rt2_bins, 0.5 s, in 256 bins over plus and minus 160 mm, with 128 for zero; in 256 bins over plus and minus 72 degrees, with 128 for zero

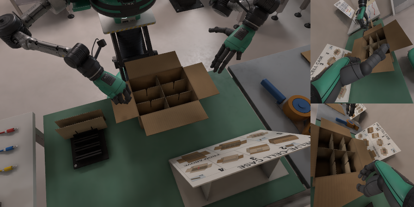R 524 -138 167, 5 5 -100, 66 75 7, 15, tips 15 32 125, 23 62 125, 6 62 126, -10 40 66, -21 39 59. L 501 293 219, -1 -1 -100, -43 90 0, 66, tips 115 -41 51, 23 -120 117, 4 -123 122, -14 -121 116, -17 -40 55. Base. Camera 965 -134 812, -50 15 -85, 30 95 -1

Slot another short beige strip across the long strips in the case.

0 136 71 129 128 129 94 214 128 128 128 128 128 128 128 128 128 128 128 128 128 128 128 128 128 128 128 128 128 80 128 128 128 128 128 128 128 128 128 128 128 128 128 128 128 128 128 128
